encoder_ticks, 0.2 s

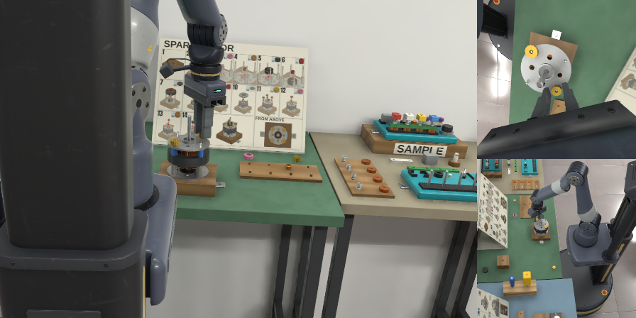R joints 27 26 112 0 42 -146, 359 -152 122, 0 0 -100, 88 48 0, 26. Torso joints 521. Base. Camera -681 -148 491, 92 -8 -38, -6 -100 7
2355,2346,3322,2049,2526,389,26,521,0,0,2048

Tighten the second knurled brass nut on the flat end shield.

2356,2346,3323,2049,2526,387,0,521,0,0,2048
